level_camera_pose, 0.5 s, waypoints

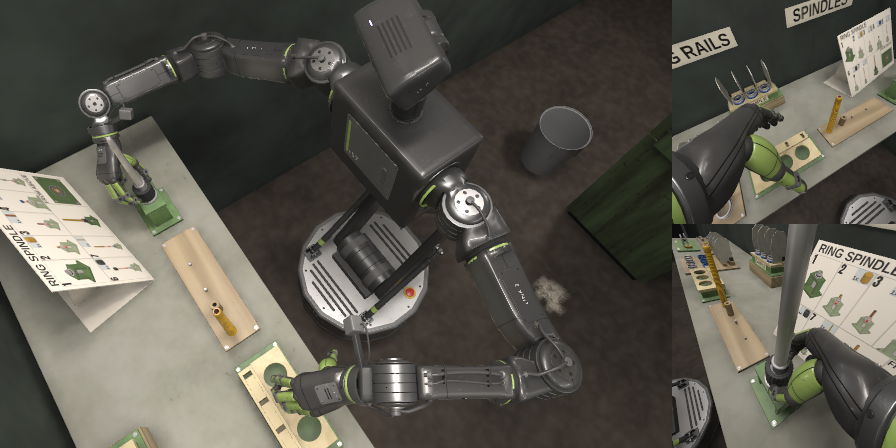R -441 1070 563, 48 86 -16, -29 -2 -96, 49, tips 15 15 124, 24 79 126, 6 79 125, -10 40 66, -22 39 60. L -15 915 113, -19 90 39, 90 0 44, 96, tips 15 12 123, 21 -106 124, 4 -106 125, -13 -107 122, -28 -104 102. Base. Camera 2005, 4 91 41, 100 -5 0
R390767391548586484471498404049t500500500i500500500m500500500r500500500l500500500 L496729278481590539590500544096t500500500i500500500m500500500r500500500l500500500 B500500500

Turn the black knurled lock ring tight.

R390767391550587495493498400040t500502500i499494500m500494500
